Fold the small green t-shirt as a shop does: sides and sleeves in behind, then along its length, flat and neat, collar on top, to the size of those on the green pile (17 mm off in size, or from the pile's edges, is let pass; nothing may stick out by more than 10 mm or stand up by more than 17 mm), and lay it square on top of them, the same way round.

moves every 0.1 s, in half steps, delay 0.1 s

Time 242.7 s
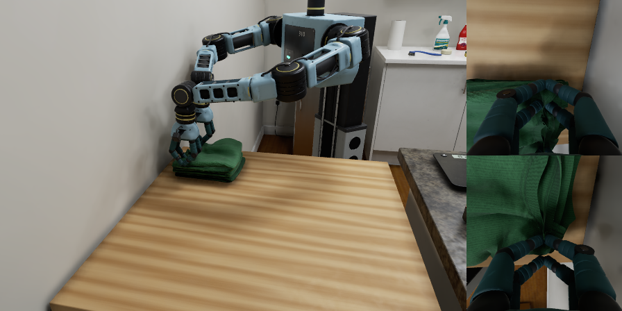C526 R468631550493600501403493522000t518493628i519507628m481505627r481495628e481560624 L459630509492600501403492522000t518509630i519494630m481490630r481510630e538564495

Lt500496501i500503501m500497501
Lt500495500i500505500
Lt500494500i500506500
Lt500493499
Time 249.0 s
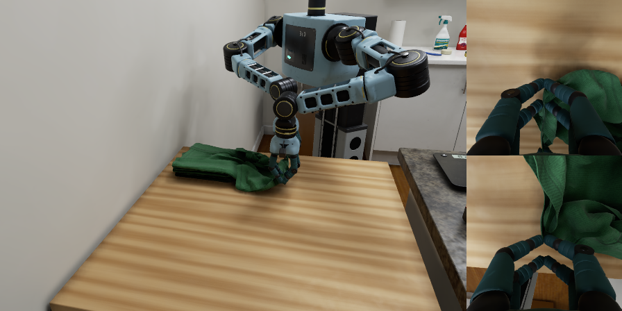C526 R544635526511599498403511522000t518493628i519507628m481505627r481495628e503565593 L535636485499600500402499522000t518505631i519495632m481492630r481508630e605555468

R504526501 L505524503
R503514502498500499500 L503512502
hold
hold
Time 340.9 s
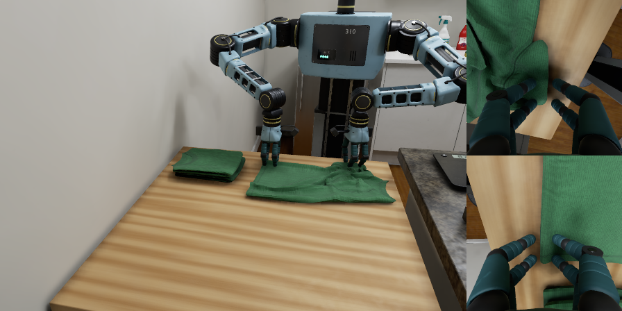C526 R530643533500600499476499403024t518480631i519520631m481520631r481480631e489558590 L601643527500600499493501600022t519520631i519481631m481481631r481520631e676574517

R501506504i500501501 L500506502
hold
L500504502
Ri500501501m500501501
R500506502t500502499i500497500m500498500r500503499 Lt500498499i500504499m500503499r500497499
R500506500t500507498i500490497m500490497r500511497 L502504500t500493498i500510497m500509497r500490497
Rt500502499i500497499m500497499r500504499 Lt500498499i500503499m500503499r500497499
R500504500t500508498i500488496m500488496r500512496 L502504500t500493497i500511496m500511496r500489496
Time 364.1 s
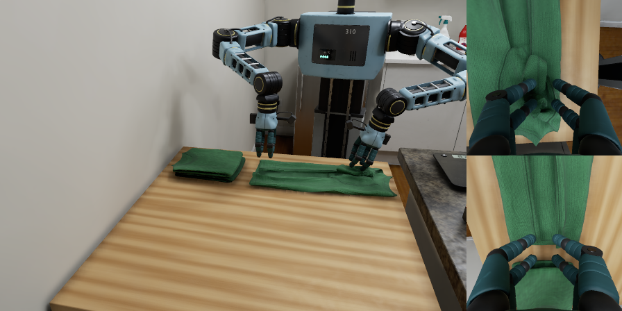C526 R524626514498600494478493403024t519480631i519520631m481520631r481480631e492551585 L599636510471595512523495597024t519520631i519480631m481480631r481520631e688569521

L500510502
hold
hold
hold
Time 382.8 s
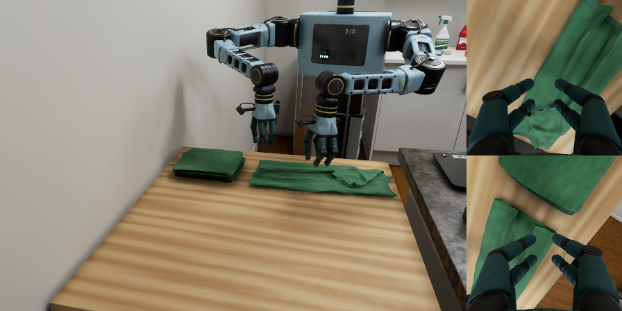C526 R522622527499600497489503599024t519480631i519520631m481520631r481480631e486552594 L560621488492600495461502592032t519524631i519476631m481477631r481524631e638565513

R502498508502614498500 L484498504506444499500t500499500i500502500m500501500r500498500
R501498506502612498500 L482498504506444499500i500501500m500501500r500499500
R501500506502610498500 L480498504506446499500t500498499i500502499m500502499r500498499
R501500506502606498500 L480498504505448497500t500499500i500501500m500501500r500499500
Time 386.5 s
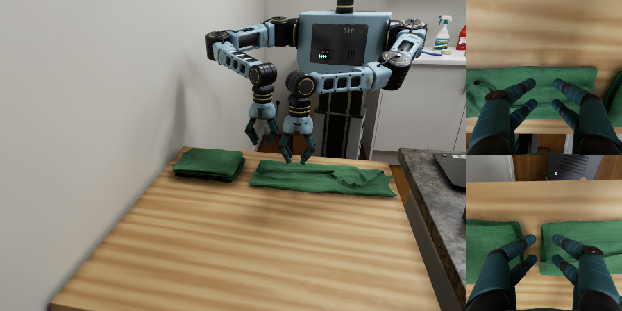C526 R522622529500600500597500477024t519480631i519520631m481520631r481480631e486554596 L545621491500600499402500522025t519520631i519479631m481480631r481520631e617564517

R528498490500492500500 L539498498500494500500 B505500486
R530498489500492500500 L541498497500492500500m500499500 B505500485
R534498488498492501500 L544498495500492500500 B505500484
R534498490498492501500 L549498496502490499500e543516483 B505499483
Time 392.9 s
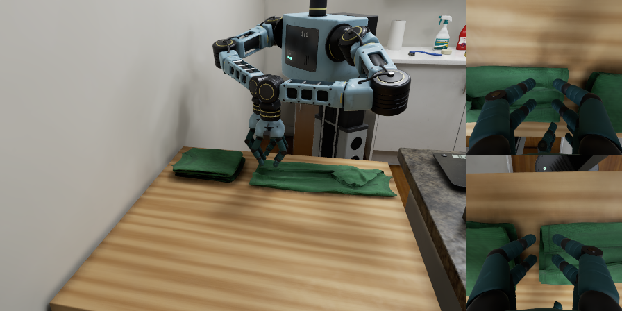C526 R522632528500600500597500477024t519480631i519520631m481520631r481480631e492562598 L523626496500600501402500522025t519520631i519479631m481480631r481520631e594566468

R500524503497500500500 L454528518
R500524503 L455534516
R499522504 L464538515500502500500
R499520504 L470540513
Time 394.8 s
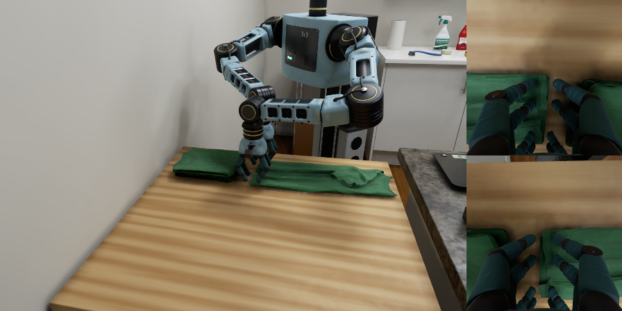C526 R521640528500600499597500477024t519480631i519520631m481520631r481480631e493566598 L513640500500600501403500522025t519520631i519479631m481480631r481520631e583575472

hold
R500504503497498498500 L503502502500500497500
R502508501496498495500 L503506502499500494500
R502510501496498492500 L505510504500500493500
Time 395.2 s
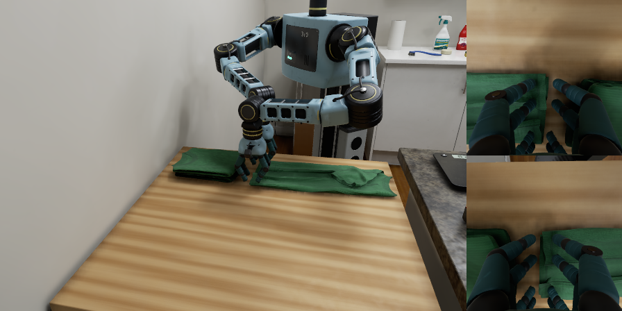C526 R521641528501600498598499478024t519480631i519520631m481520631r481480631e493567599 L513641500502600501403501522025t519520631i519479631m481480631r481520631e583575472

R502510501499500492500 L503510502499498492500
R503508502499500494500
L503502502
hold
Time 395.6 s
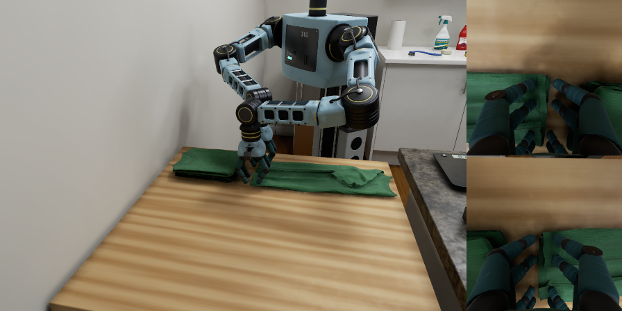C526 R521642528504600497597495478024t519480631i519520631m481520631r481480631e493568599 L513642500505600501403505522025t519520631i519479631m481480631r481520631e581576473

L502498501500500500500
hold
hold
hold
R500500503 L500500503
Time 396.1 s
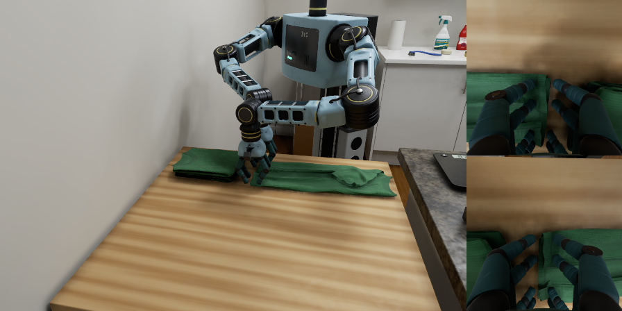C526 R521642528504600497597495478024t519480631i519520631m481520631r481480631e493568599 L513642500505600501403505522025t519520631i519479631m481480631r481520631e581576473

R500502503 L502504504
R500506503 L502506504
R500508503 L503508502
R502508501 L502508501
R502508501 L502508501
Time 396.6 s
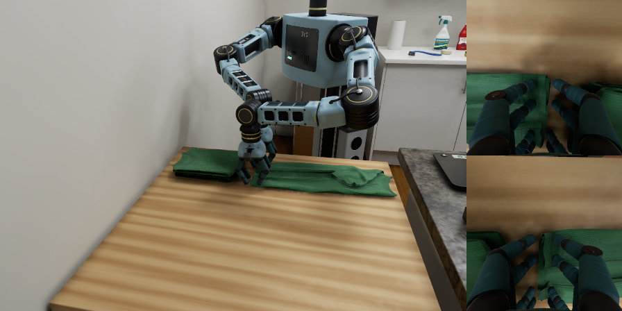C526 R521643528505600497597495478024t519480631i519520631m481520631r481480631e493569599 L514643500505600501402505522025t519520631i519480631m481480631r481520631e581576473

L500508503
Ri500501501 Li500500501m500500501
Ri500502501m500501501
hold
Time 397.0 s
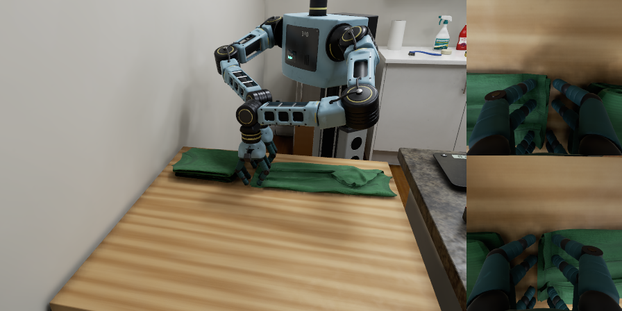C526 R522643528505600497597495478023t519480631i519519630m481519631r481480631e493569599 L514643500506600501402505522024t519520631i519480631m481480631r481520631e581576473

Rm500502501
L502506501
Ri500503502
Rt500500501
Rt500501500i500499500m500498500r500503499 L502504501t500498500i500503500m500503500r500497500
R502506501t500507498i500491497m500490497r500511497 L503504502t500492498i500511497m500511497r500489497
R504506501t500512495i500483493m500482493r500519493 L504506501t500488496i500519493m500519493r500482493
Rt500517493i500475489m500474488r500525489 L504504501t500482492i500527487m500527487r500474487
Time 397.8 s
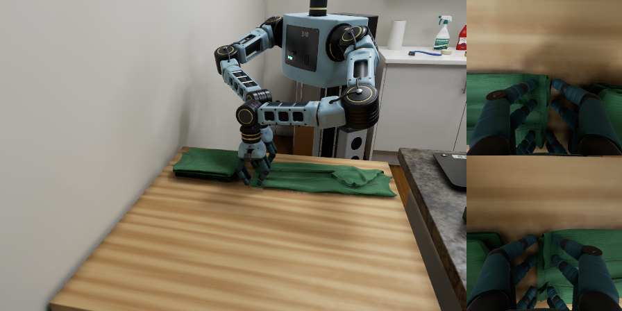C526 R522643528505600497597494478016t519484630i519516629m481516630r481485630e494569599 L514643500506600501403505522015t519516630i519484630m481485630r481515630e581576473

R503504502t500515493i500477489m500476488r500523488 L503504502t500485493i500524488m500524488r500478489
R505502504t500512495m500480490r500519490 L505500504t500488495i500517491
R506504502 L506502502
R506504502 L506504502
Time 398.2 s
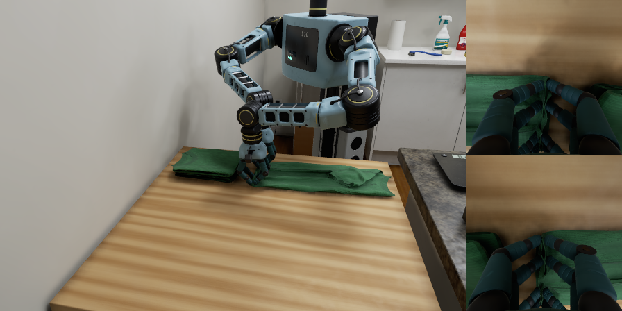C526 R522644528505600497597495478001t519490627i519507627m481508628r481492627e494569599 L514644500506600501403505522000t519510628i519494627m481492628r481508627e582576473

R507504500i500482491m500480489 L507504500t500488495i500518491r500480490
R509504502 L507504500m500520489
R509506502 L507506500
Rr500520489 Lt500487494i500518490m500521489
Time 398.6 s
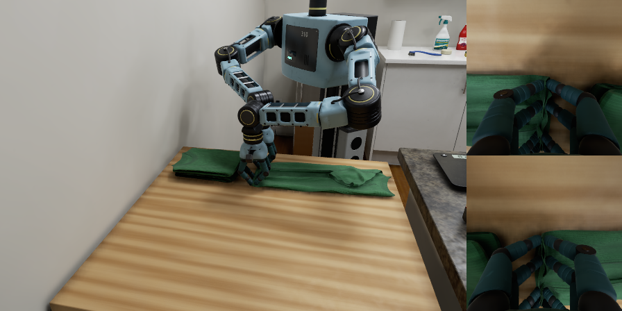C526 R523644528504600497597495478001t519490628i519507627m481508628r481492628e494569598 L515644500505600501402505522000t519510628i519494627m481492628r481508628e583576472

hold
Rt500513495
hold
Lr500479489
Rt500513494m500479489
Ri500482490
Rr500521489
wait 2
R503498502 L503498502
R503490502 L503490502
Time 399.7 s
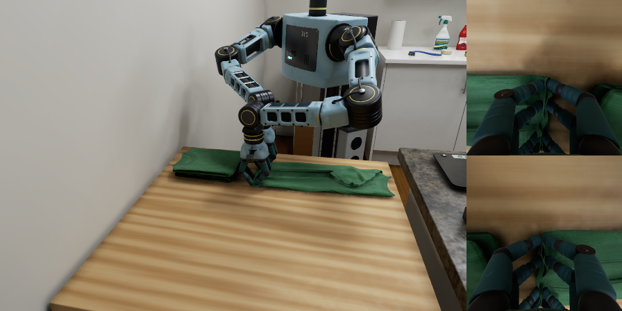C526 R523644528504600497597495478001t519490628i519507627m481508628r481492628e494569598 L515644500505600501402505522000t519510628i519494627m481492628r481509628e583576472

R502480504 L503482502
R500472503i500481490 L502472501500502503500t500486494
R499466504500500503500t500513494 L500466503
R498464506 L499462504
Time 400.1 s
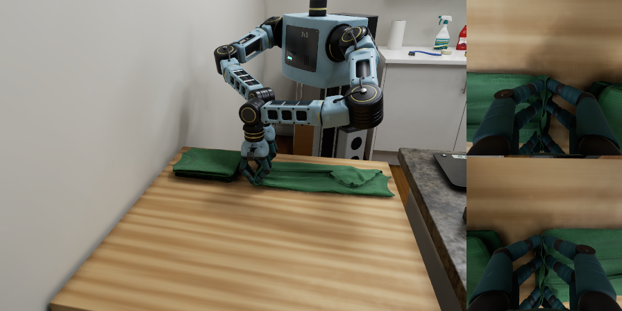C526 R523640528504600497597495478001t519490628i519507628m481508629r481492628e493567599 L516640499504600501403504522000t519510629i519494627m481492629r481508628e584575472

R494460505 L496460505i500519490m500522488
R490458507t500514494 L494458505i500519489
R485458506502500501500 L488458506500500503500r500479488
R481458508m500478488 L482458507
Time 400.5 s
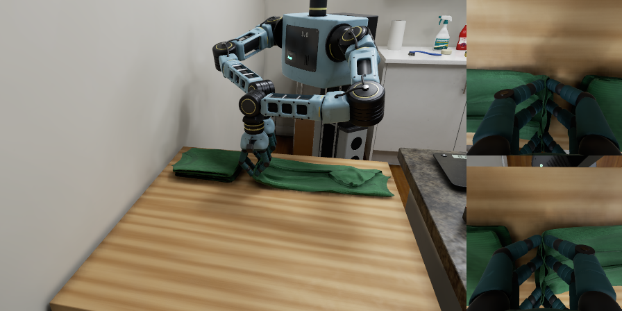C526 R522634528503600497598496478001t519490629i519507628m481508629r481492628e491564600 L515634500504600501403503522000t519510629i519494628m481492629r481508628e583573471

R478458509500500503500i500480489r500522488 L481458508
R477460510 L478460509
R474466511500500503500t500514493 L477464508500500503500
R473470510 L476468509
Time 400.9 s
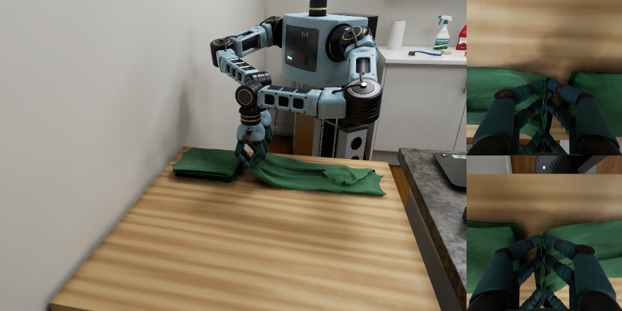C526 R518627530502600497598498478000t519490629i519507628m481508629r481492629e489561601 L511628501503600502403502522000t519510629i519494628m481492629r481508628e580572471

R473474510m500477487 L474472508
R470476510500500503500 L473476510
R470480510 L473480510499500502500
R470482510 L472482511
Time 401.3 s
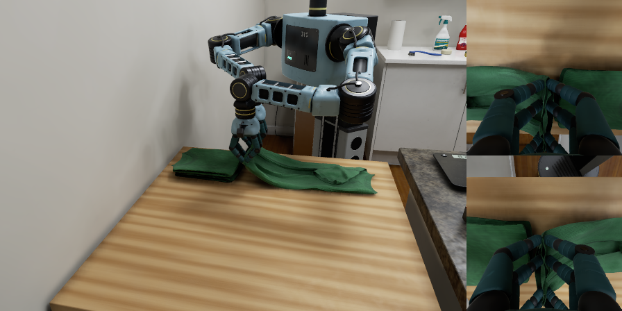C526 R513624531501600498598499478000t519490629i519507628m481508629r481492629e487558604 L507624502502600502403501523000t519510629i519494628m481492629r481508628e576571472

R473486510502500501500 L474484508500500503500
R476488509 L478488509500500503500
L485492506
hold
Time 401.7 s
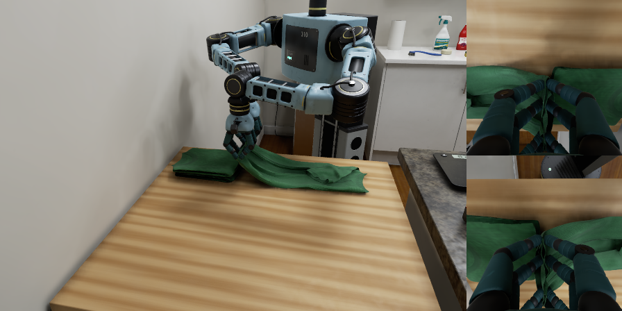C526 R509622532500600498598499478000t519490629i519507628m481508629r481492629e486557605 L503622503501600502403500523000t519510629i519494628m481492629r481508628e574571473

R498498503
L500498503
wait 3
R495498506499500502500 L495498504
R488498506 L488496506
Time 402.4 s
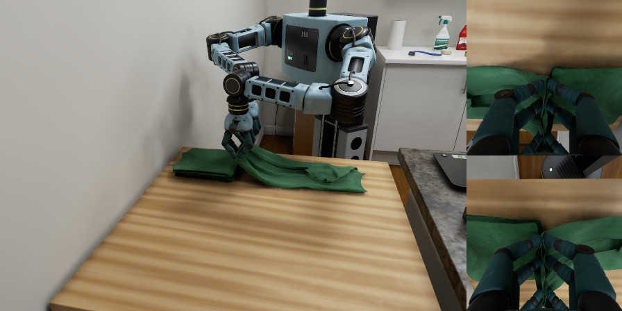C526 R509622532500600498598500478000t519490629i519507628m481508629r481492629e486557605 L502622503500600502403500522000t519510629i519494628m481492629r481508628e573571473

R481496508 L482496507
R477496508 L477496508
R474496511 L474496508
R473496510500500503500 L473496510500500503500
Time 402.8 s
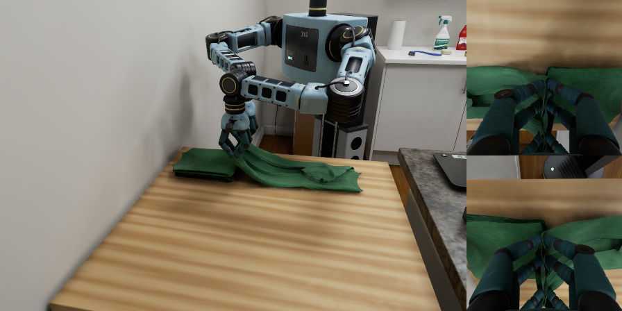C526 R505621533500600498598500478000t519490629i519507628m481508629r481492629e485557607 L499621504501600502403500523000t519510629i519494628m481492629r481508628e569572475

R472496511 L470496510
R469496512 L469496512
R466498512 L467496510
R464498511 L466498512499500502500
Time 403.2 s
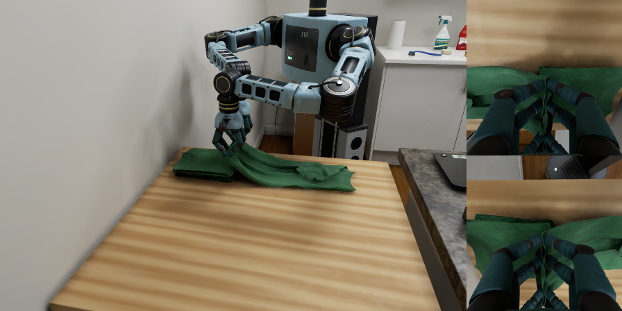C526 R500621534499600498598501478000t519490629i519507628m481508629r481492629e484556609 L494621505500600502403499522000t519510629i519494628m481492629r481508628e565572477

R463498512500502503500 L463498512
R463498512 L462498511499500504500
R462498514 L462496511
R460498513500500503500 L462498511
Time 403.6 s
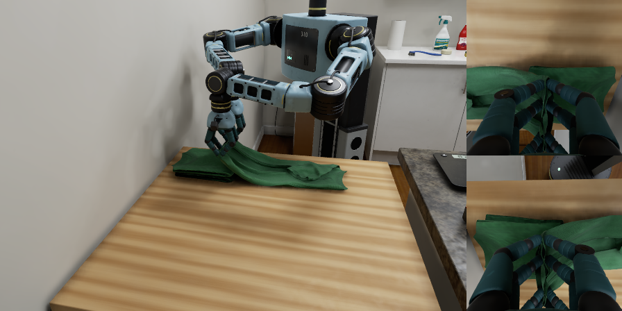C526 R494621536498600499597502478000t519490629i519507628m481508629r481492629e483556611 L487621506498600502403498523000t519510629i519494628m481492629r481508628e560571480

R459498512 L460498513
R459498512 L458498513500500503500
R458498513500500503500 L458498513
R458500513 L459500512
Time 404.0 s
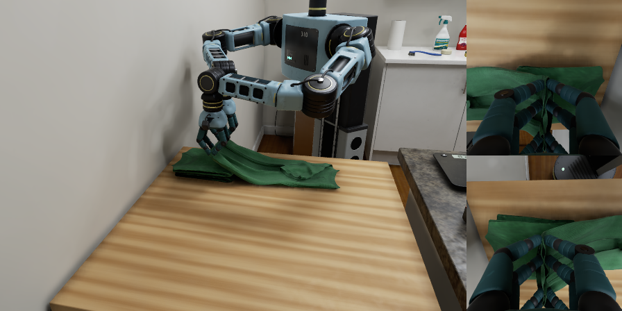C526 R488621537497600499597503478000t519490629i519507628m481508629r481492629e482555613 L481621508498600502403497522000t519510629i519494628m481492629r481508628e556571482

R458500513 L459500512500500503500
R458502513500500503500 L458500513
R459502512 L458502513499500504500
R458504513 L459504512
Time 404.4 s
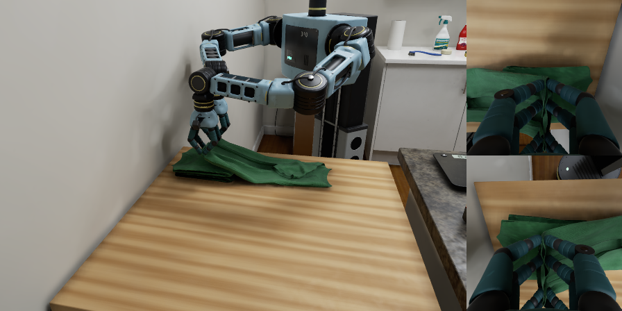C526 R480621539496600499597504478000t519490629i519507628m481508629r481492629e481555615 L473621510497600503403496523000t519510629i519494628m481492629r481508628e549570488

R460504513500500503500 L462504511
R462506511 L462504511
R464506511 L463504512500500503500
R464506511500500503500 L466506512
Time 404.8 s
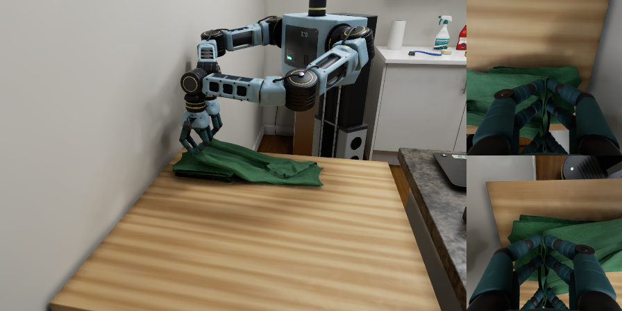C526 R474622540495600499597505478000t519490629i519507628m481508629r481492629e480555617 L467622511496600503403495523000t519510629i519494628m481492629r481508628e544569493

R467506510 L468506509
R470508510 L471508508
R473510510 L472510507500500503500
R474512508500502503500 L474512508
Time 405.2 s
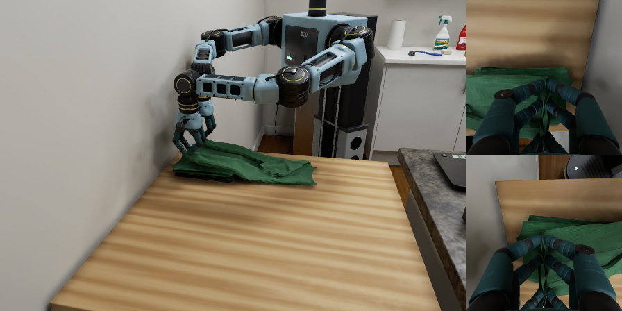C526 R468623542494600500597506478000t519490629i519507628m481508629r481492629e480556617 L462623512495600503403495523000t519510629i519494628m481492629r481508629e540568498

R477514508 L477514508
R478514506 L480514507
R482514507499500502500 L482514507498500503500
R484512505 L485512506
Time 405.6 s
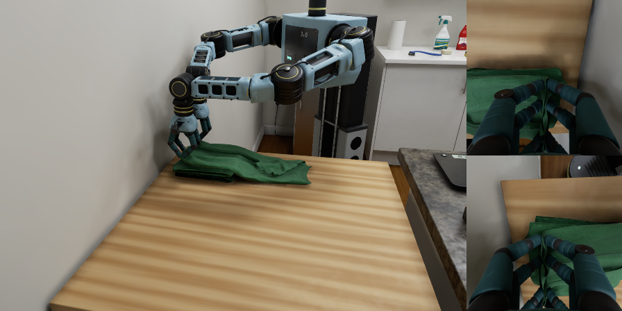C526 R465626542493600500597507477000t519490629i519507628m481508629r481492629e480557617 L458626513495600504403494523000t519510629i519494628m481492629r481508629e538567501

R489508504
R495504504499500502500 L496502502t500486493
hold
hold
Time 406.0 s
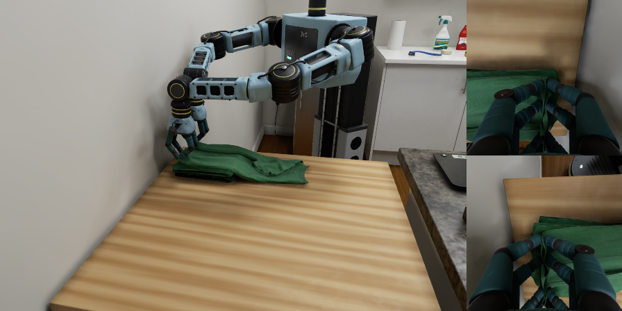C526 R463627543493600499597507477000t519490629i519507628m481508629r481492629e480557618 L456627514494600503403493523000t519510629i519494628m481492629r481508629e536567504

hold
hold
hold
L504500501
hold
hold
L504498501
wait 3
R502498501500502500500 L502498501502500501500
L499498502502502501500
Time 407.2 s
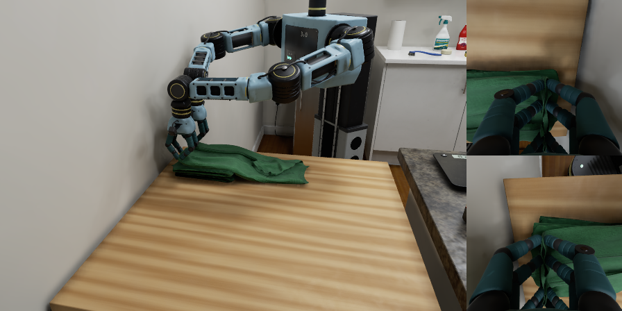C526 R463627543492600499597507477000t519490629i519507628m481508629r481492629e480557618 L456627514494600503403493523000t519510629i519494628m481492629r481508629e536567504

R503498500502506501500 L497498500502504504500
R503498500500506503500 L496498502501506506500
R501496498500508503500 L494496501500508507500
R501496498500508503500 L494496501500508507500
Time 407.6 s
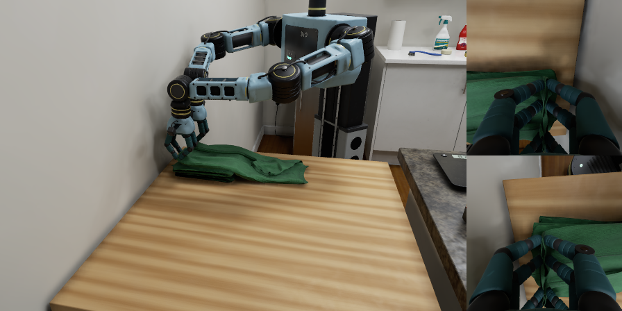C526 R463627543492600500596508474000t519490629i519507628m481508629r481492629e480557617 L455627514491600504404491525000t519510629i519494628m481492629r481508629e536567504

R501496498500508503500 L493496502500508507500
R503498500500508503500 L493498502502508507500
R503498500499508502500 L493498502502508507500
R503498500499508502500 L493498502501508506500
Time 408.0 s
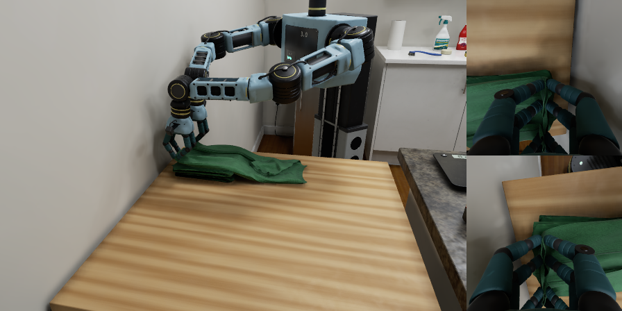C526 R463627542490600500595509470000t519490629i519507628m481508629r481492629e480557617 L453627514488599505405487529000t519510629i519494628m481492629r481508629e537567504

R500498500499508502500t500515493 L493496502501508506500
R500498500 L496496502501506506500
hold
Rr500523487
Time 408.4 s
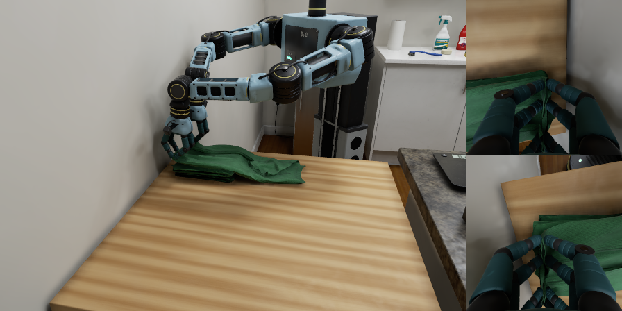C526 R462627542490599500594510467000t518490629i519507628m481508629r481492629e481557616 L452626514485599506407484533000t519510629i519494628m481492629r481508629e537568503

hold
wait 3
R500498503 L502500501498500499500
R498500503500498500500 L503500502500498497500
R495500504 L503500502
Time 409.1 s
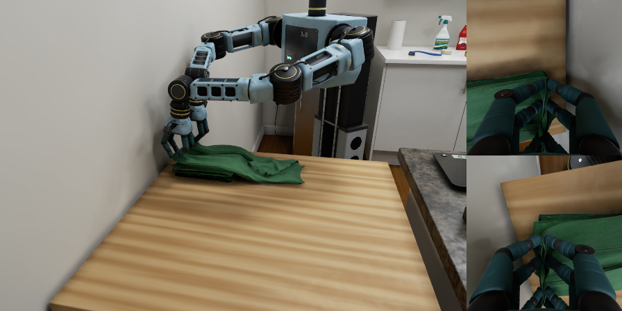C526 R462626542490599500594510467000t518490629i519507628m481508629r481492629e481557616 L452627514485599506407484533000t519510629i519494628m481492629r481508629e537567504

R494500505500496500500 L506502502500496497500
R496500505500496500500 L506502502498496496500
R498502503501496498500 L507504500498496496500
R500504503501496498500 L507504500498496496500
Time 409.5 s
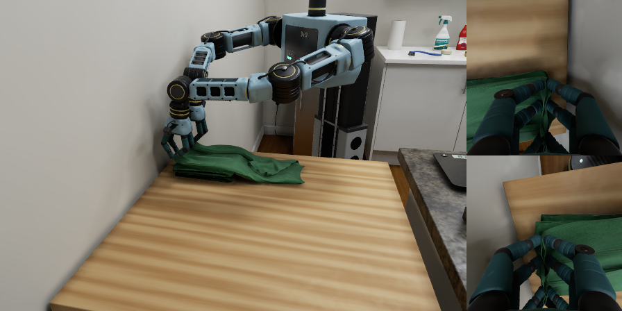C526 R461627542490599500594510469000t518490629i519507628m481508629r481492629e480557617 L452627514487599505406486531000t519510629i519494628m481492629r481508629e536567505

R500504503501496498500 L507504500500496497500
R502506501500496500500 L507506500500496497500
R503506502500496500500 L507506500500496497500
R503510502500496500500 L507508500498496496500
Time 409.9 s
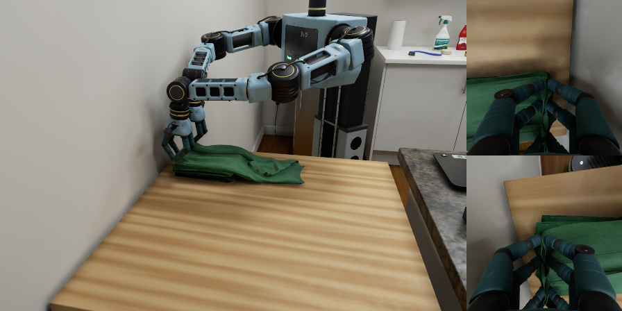C526 R461628543491600500595509471000t518490629i519507628m481508629r481492629e481558616 L453628514489599504405488529000t519510629i519494628m481492629r481508629e536567505

R504510501500496500500 L507510500498496496500
R504512501500496500500 L510510500498496496500
R507512500500496500500 L510510500500496497500
R506510502 L508508499
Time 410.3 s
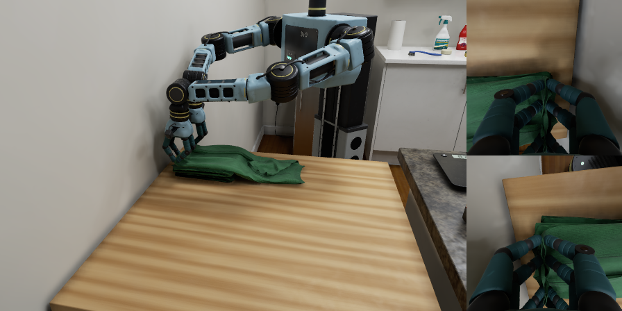C526 R461630543491600500596509473000t518490629i519507628m481508629r481492629e481559616 L454630514491600503404491527000t519510629i519494628m481492629r481508629e535568507

hold
hold
hold
hold
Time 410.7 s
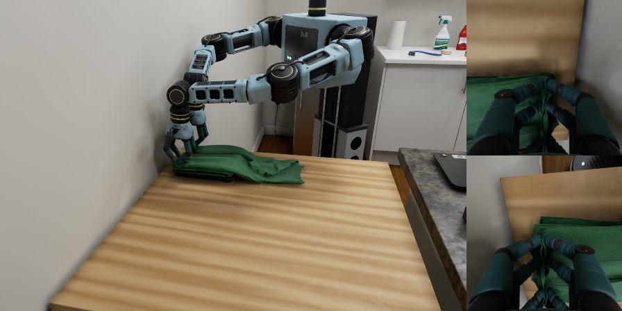C526 R462631543491600500596509474001t518490629i519507628m481508629r481492629e481559616 L454631513492600503404491526000t519510629i519494628m481492629r481509629e535568507

Rt500513494i500482490m500480489r500520489 L503498502t500487494i500517491m500520489r500481490
R500498500t500505498i500492497m500491496r500510496 Lt500495498i500507497m500509496r500491496
R499498502t500497501i500505502m500504501r500497501 L500498503t500503501i500494502m500496501r500503501
R496498502t500492502i500511503m500510502r500490502 L499496502t500508502i500488503m500490502r500509502
R495498504t500491502i500513503m500511502r500489502 L496496502t499509502i500486503m500488502r500511502
R495498504t500492501m500510501r500490501 L495496504t500508502r500510502
R495498504t500497501i500505501m500505501r500495501 Lt500503501i500495501m500495501r500505501
